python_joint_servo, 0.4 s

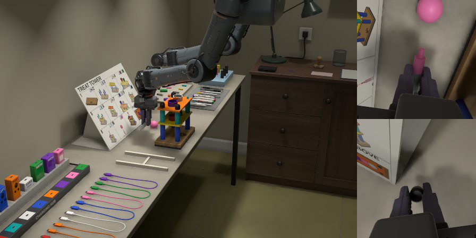R joints 15 -8 9 63 -3 -65 -44, 551 -188 75, 23 17 -96, 62 -79 1, 21. L joints 16 -2 -25 61 -21 -76 -44, 463 61 63, 0 0 -100, -100 -2 0, 14. Torso joints 638. Base. Camera -352 2002 926, 30 -88 -37, -95 -32 0
right.servo_j([0.264, -0.141, 0.163, 1.103, -0.049, -1.133, -0.760])
right.gripper.move(0.021)
left.servo_j([0.285, -0.037, -0.442, 1.071, -0.365, -1.325, -0.762])
left.gripper.move(0.014)
torso.move(0.638)
base.move(0.000, 0.000, 0.000)

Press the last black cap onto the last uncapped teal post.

right.servo_j([0.076, -0.125, 0.025, 1.471, -0.112, -1.434, -0.841])
right.gripper.move(0.000)
left.servo_j([0.284, -0.037, -0.441, 1.072, -0.367, -1.329, -0.761])
left.gripper.move(0.009)
